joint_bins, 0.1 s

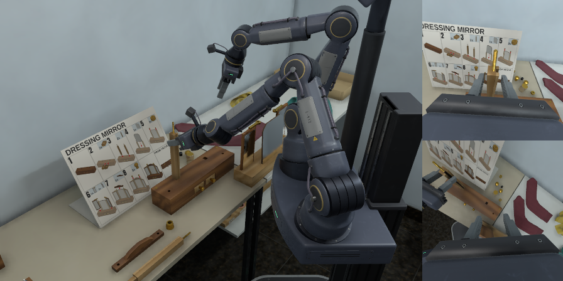R joints 62 -25 43 115 -2 56 -19, 349 -323 375, 32 -13 -94, -4 -99 12, 48. L joints -75 63 -47 104 151 27 -131, 513 -187 246, 67 -55 -49, -64 -77 -1, 38. Torso joints 577. Base. Camera 398 975 983, -1 -84 -54, -100 1 0

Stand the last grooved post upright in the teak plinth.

128 128 128 128 128 128 128 112 125 125 126 132 128 129 127 89 128 128 128 128
